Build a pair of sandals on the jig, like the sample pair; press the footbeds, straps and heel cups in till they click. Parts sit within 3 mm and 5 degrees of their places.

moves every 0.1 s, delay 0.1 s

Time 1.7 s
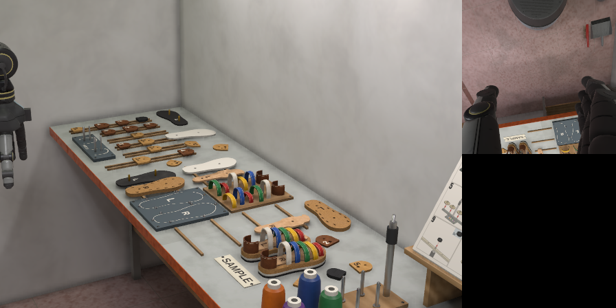C521 R362683694500600501478500598152t500408676i530590678m500590678r470590678e271555651

hold
Ri500503499r500503499
Ri500513494r500513494
Ri500520490r500520490
Ri500527483r500527483
Ri500521485r500521485
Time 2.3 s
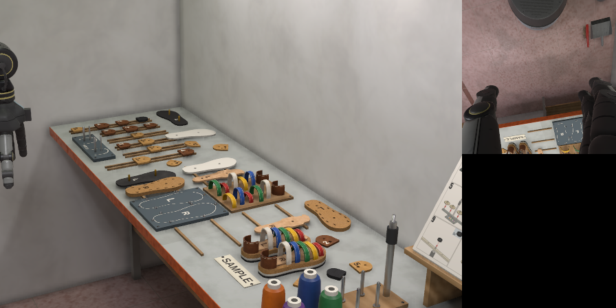C521 R362683694500600501478500598152t500408676i530606671m500590678r470606671e271555651

Ri500514489r500514489
Ri500507494r500507494
hold
hold
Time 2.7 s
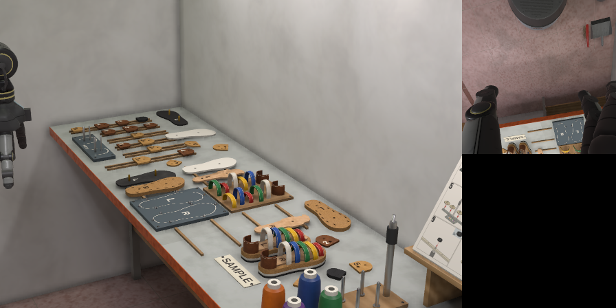C521 R362683694500600501478500598152t500407676i530624657m500590678r470624657e271555651

R500506500t500504500m500497500
R500515500t500507500m500493500
R500517500t500510500m500490500
Rt500510499m500490499
Rt500509499m500490499
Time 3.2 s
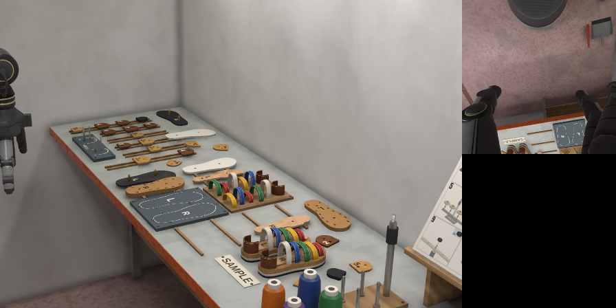C521 R362688694500600500478500598145t500414676i530624657m500583679r470624657e273556651

Rt500508500m500490500
Rt500507500m500490500
Rt500506500m500489500
Rt500507500m500489500 B502500502
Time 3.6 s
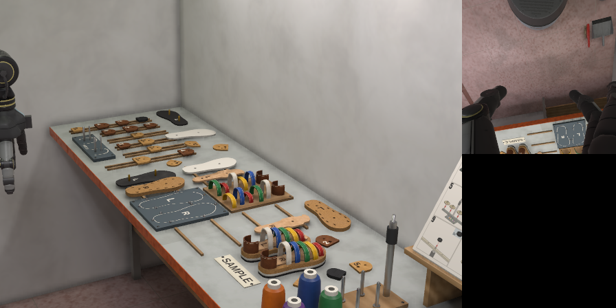C521 R362688694500600501478500598122t500425676i530624657m500570678r470624657e273556651

Rt500507500m500489500 B508500508
R500501500t500508499m500489500 B518500518
Rt500509500m500489500 B529501529
R501501501t500509500m500489500 B539501539
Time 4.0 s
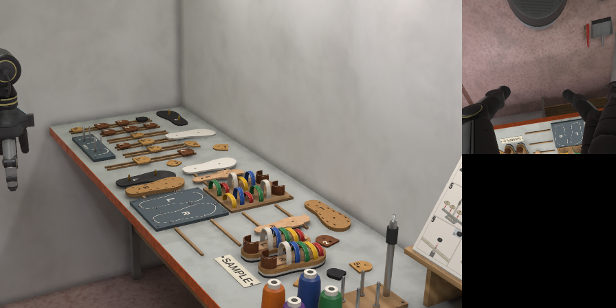C521 R363688697500600501476499597100t500432676i530624657m500556678r470624657e276556653

R500500502t500509500m500489500 B548502548
Rt500509500m500488500 B556503556
Rt500509500m500488500 B562504563
Rt500509500m500488500 B567504566
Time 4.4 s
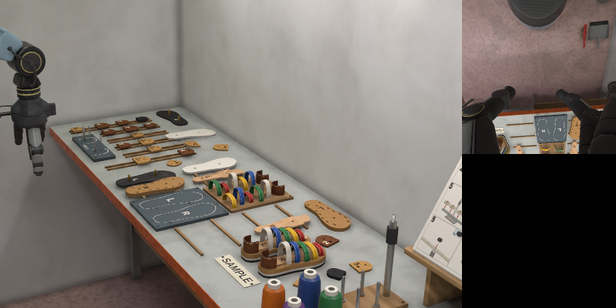C521 R373688722500600501464499593077t500442676i530624657m500543678r470624657e292556667

R500500501t500510500m500488500 B571504570
Rt500511500m500488500 B574505573
Rt500511500m500489500 B574505574
Rt500512500m500495500 B573505572
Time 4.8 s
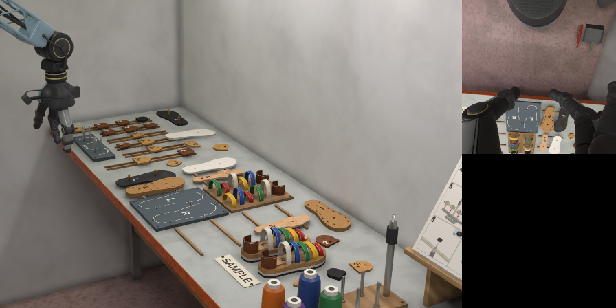C521 R382688768500600501444499583048t500455676i530624657m500526678r470624657e318556699

Rt500512500m500496500 B570505569
Rt500512500 B566504565
Rt500512500 B560504558
Rt500503499m500496499 B553503552
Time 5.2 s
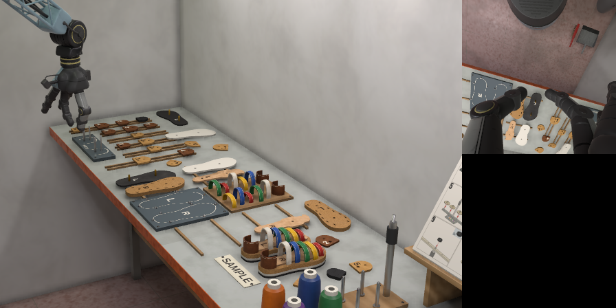C521 R382688803500600500431500572032t500467676i530624657m500521678r470624657e329556721

R500500499t500510497i500496504m500484494r500496504 B545502544
Rt500503500i500501500m500501500r500501500 B535502533
R501499498t500504501m500505502 B525501525
Rt500501500i500501499m500503501r500501499 B514501515
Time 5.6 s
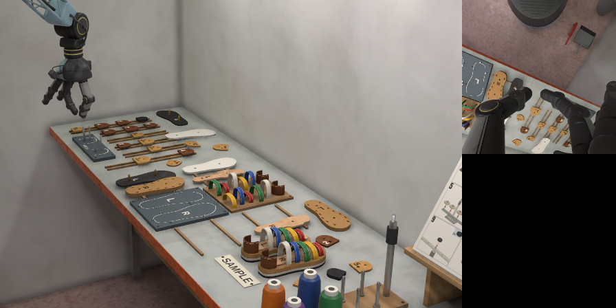C521 R378689830500600500422500563014t500475675i530624658m500512675r470624658e336556741

R501499498t500502500i500501499m500503501r500501499 B507501505
B508501501
B517501501
B528501500
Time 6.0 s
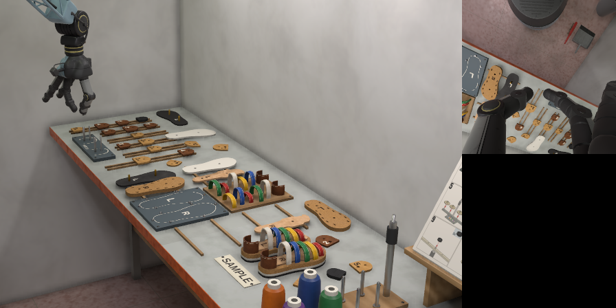C521 R378688835500600501420500561019t500477675i530623658m500519678r470623658e339556747

B537501498
B546500496
B554500496
B561500496
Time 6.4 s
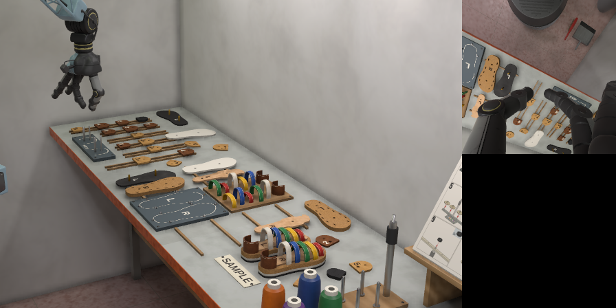C521 R385688847500600501420500560019t500477675i530623658m500520678r470623658e346556757

B567500497
B571500497
B574500497
B575499497
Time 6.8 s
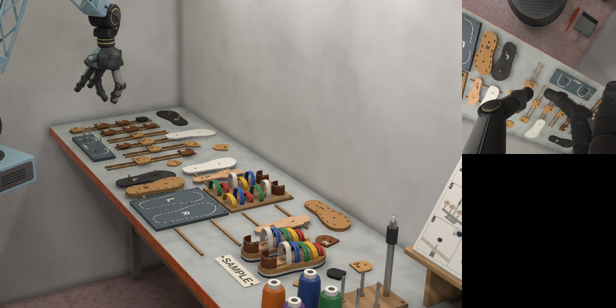C521 R401688868500600501420500560019t500477675i530623658m500520678r470623658e361556778

B575499497
B573499499
B569500500
B565499500
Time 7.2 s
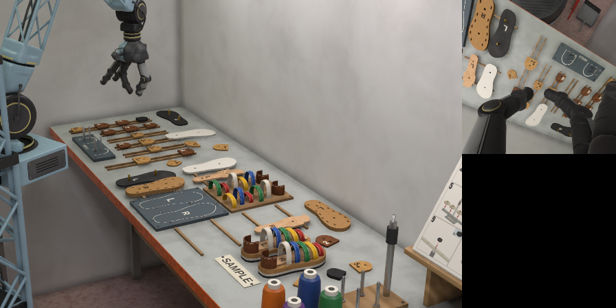C521 R419688891500600501420500560019t500477675i530623658m500520678r470623658e379556802

B559499499
B552499500
B543500502
B534500502
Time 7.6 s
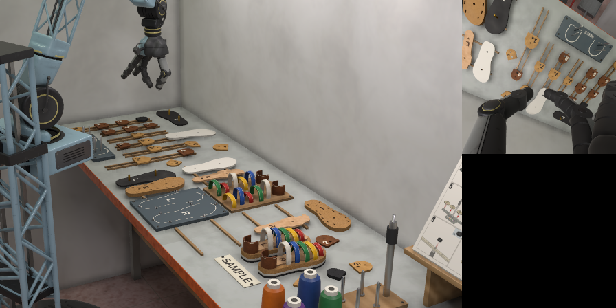C521 R435689910500600500421500561019t500477675i530623658m500520678r470623658e394556821

B524500501
B514500500
hold
hold
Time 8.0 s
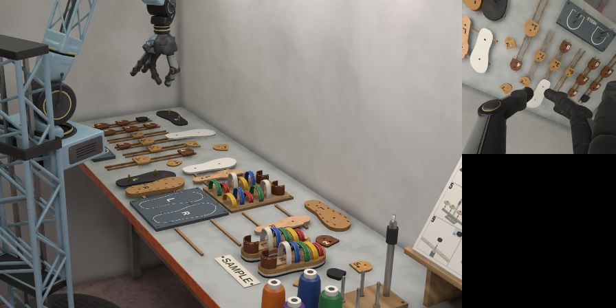C521 R441689919500600500420500561019t500477675i530623658m500520678r470623658e401556830

hold
hold
hold
hold
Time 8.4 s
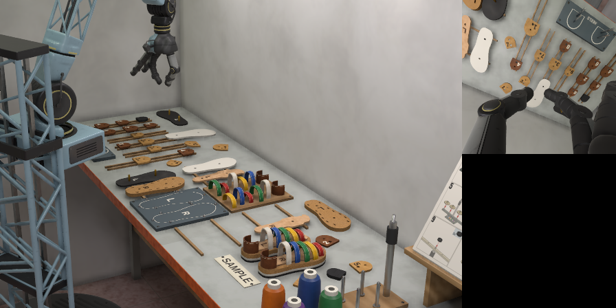C521 R441688919500600501420500561019t500477675i530623658m500520678r470623658e401556830

R500507516500494500500
R500515534500488500500
R500522549500484500500
R500522552500483500500
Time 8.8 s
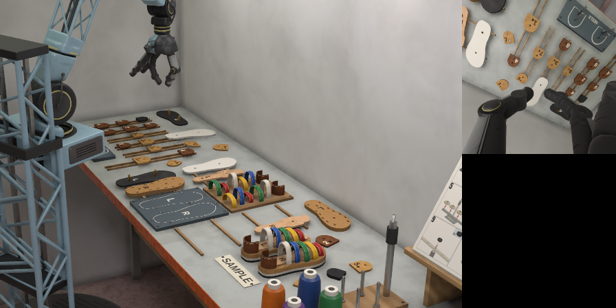C521 R440691925500600500416500554020t500477675i530623658m500520678r470623658e404558834

R499522553500482500500
R499523554501482500500
R500524554501482500500
R500523553501482499500
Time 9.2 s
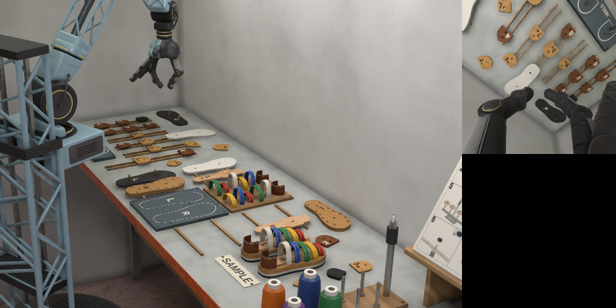C521 R440700946499600499405499532020t500477675i530623658m500520678r470623658e415570851

R500523554501481499500
R499523554501481500500
R500523554501482500500
R500523554501482500500
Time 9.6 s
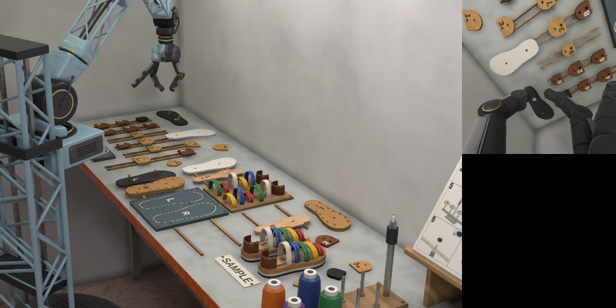C521 R439710968499600499400499507020t500477675i530623658m500520678r470623658e422585867

R500523554501482499500
R500523554501482499500
R500523553502482499500
R500524553502482500500
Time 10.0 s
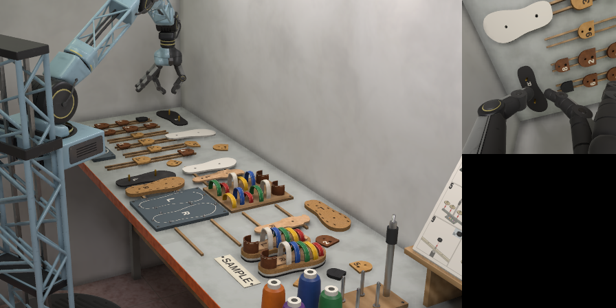C521 R439719989500600499402499482020t500477675i530623658m500520678r470623658e424605884

R500526549501483500500
R500529545501485500500e482557538
R499531534501489499500e481547530
R499529521502493499500
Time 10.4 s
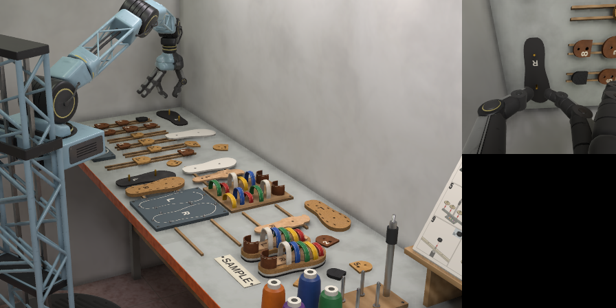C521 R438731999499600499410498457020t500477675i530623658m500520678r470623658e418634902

R501521509501497499500
R502510503501499499500
hold
R500499500
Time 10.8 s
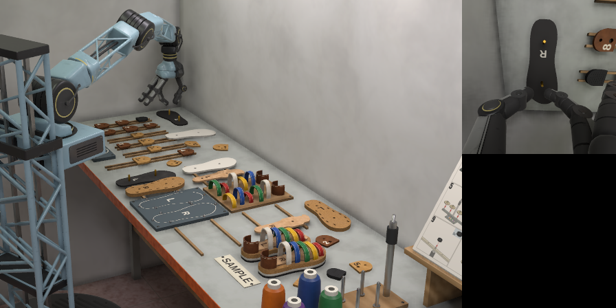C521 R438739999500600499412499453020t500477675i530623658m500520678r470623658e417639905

hold
hold
hold
hold
hold
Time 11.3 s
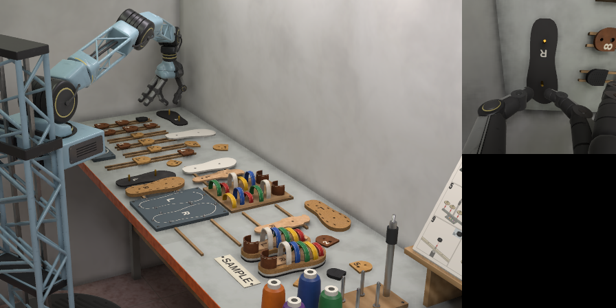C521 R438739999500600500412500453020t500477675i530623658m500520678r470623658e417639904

hold
R501499500
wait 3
R497508496500499500500
R495515494500498500500
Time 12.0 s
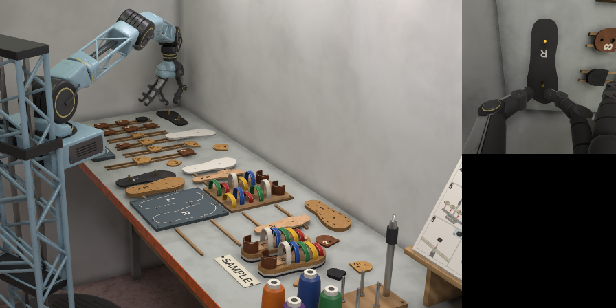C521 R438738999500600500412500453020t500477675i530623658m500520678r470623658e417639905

R496518494
R499515498
R500514499
R500513500
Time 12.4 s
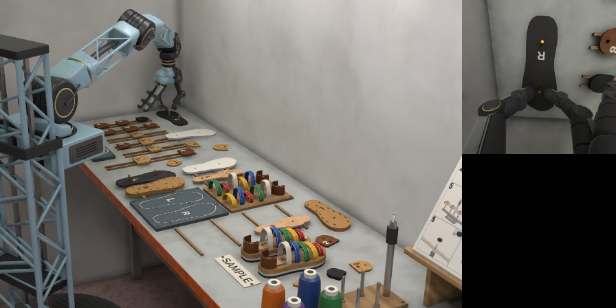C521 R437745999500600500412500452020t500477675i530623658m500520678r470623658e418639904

R500508500
hold
R500500500
hold
hold
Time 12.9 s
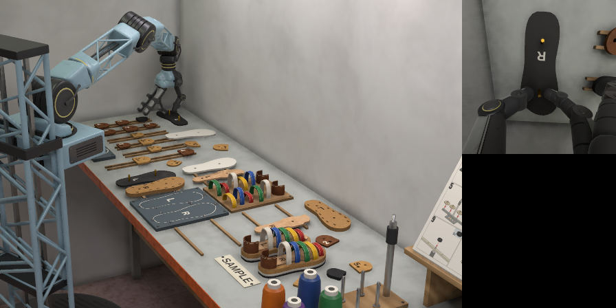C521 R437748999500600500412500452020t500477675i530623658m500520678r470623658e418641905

R500500500t500503500m500497500
Rt500504500m500495500
Rm500495500
R500500500t500504500m500495500
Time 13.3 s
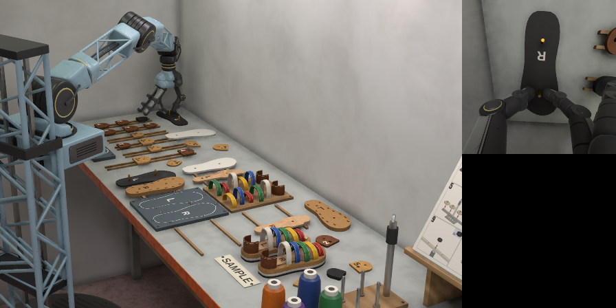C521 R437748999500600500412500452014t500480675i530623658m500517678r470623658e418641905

Rt500504500m500495500
Rt500504500m500495500
Rt500504501m500499500
Rt500504501m500501500
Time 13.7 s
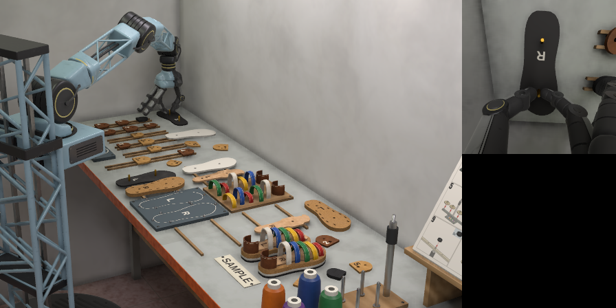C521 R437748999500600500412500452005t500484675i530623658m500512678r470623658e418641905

Rt500504498i500501499m500491496r500501499
Rt500513493i500498502m500475488r500498502
Rt500522488i500494505m500462478r500494505
Rt500525486i500491507m500460475r500491507
Ri500491507r500491507
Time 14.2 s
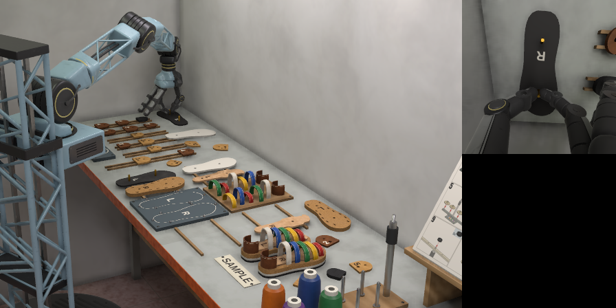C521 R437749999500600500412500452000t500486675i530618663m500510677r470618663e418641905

Ri500494504m500461476r500494504
Ri500498502r500498502
Ri500499500r500499500
hold
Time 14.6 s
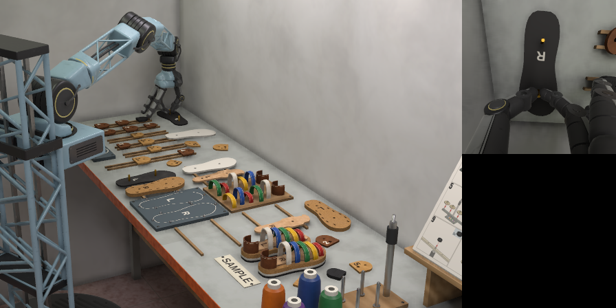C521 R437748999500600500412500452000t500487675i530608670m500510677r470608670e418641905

R500494500i500498501r500498501
R500483500i500494504r500494504
R501471497
R502464492500501500500
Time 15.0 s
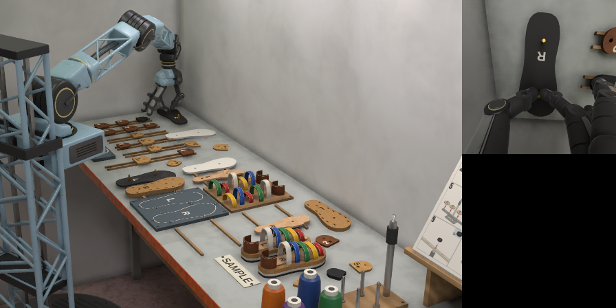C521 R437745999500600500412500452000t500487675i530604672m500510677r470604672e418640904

R503468480500503500500i500500499r500500499
R504477466500506500500
R506485454500508500500i500500499r500500499
R509492445499510501500i500495502r500495502
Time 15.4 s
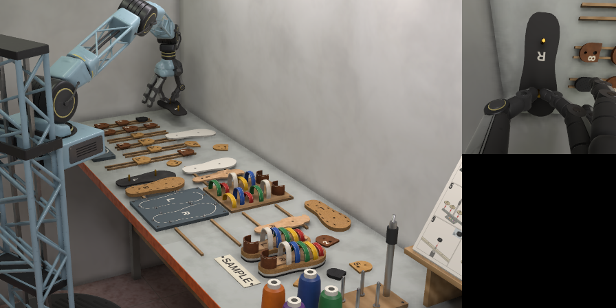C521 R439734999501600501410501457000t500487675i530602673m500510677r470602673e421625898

R509497439499512501500i500493503r500493503
R510499434499513501500
R510498431499513500500
R510499430499513500500
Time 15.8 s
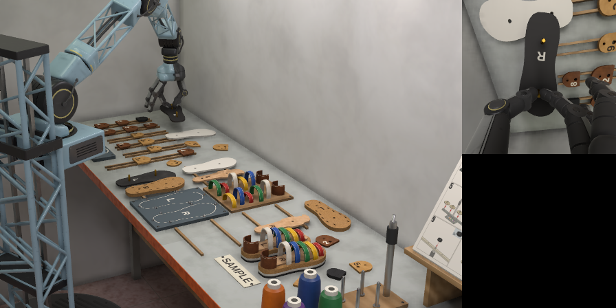C521 R443732976500600501403501474000t500487675i530596675m500510677r470596676e426600878

R510500430499513501500
R510499429499513501500
R511499429499513501500
R510499430499513500500
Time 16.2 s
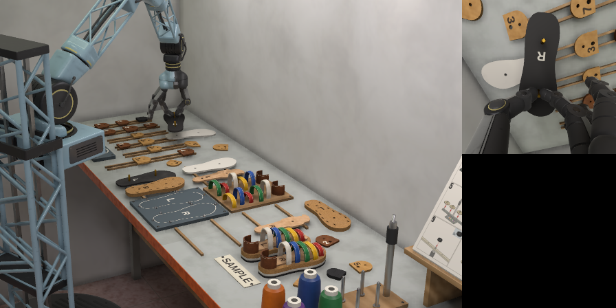C521 R447732951500600501400500490000t500487675i530596676m500510677r470596676e427589866

R510499431499513500500
R510499430499513501500
R510499430499513501500
R511500430499513501500
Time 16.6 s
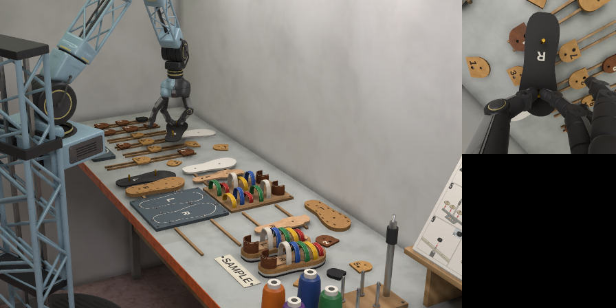C521 R452732923500600501400500509000t500487675i530596676m500510677r470596676e426577851

R510500430498513500500
R511499430498513500500
R510499430499513500500
R510499430499513501500
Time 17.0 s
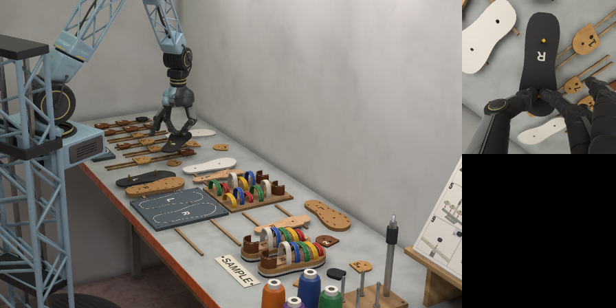C521 R457732895500600500404500527000t500487675i530596676m500510677r470596676e424569837

R510500430499513501500
R510499431499513500500
R510499431499514500500
R510499430499514500500
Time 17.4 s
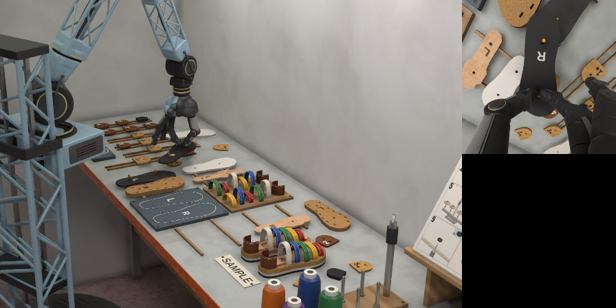C521 R462731863500600500411500546000t500487675i530596676m500510677r470596676e422562820

R510500430499513500500
R510500430499513500500
R510499431499513500500
R510499431499513500500
